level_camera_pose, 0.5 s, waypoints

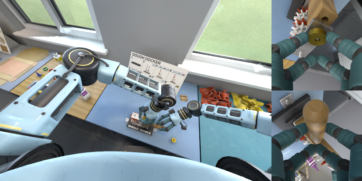R 146 605 157, -79 57 -24, -25 -64 -73, 20, tips 19 -18 130, 19 18 131, -19 4 131, -19 -8 131. L 41 520 171, -35 93 -8, 22 -1 -98, 22, tips 19 19 131, 19 -18 131, -19 -6 127, -19 8 127. Base. Camera 705, 0 83 56, 100 0 0
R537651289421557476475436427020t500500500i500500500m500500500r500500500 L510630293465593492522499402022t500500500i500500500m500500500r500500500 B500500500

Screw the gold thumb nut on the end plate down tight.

R537651289421557476475436427005t500508497i501486495m500487494r500512494 L511630297481593530416500446006t499491497i500512496r500500499
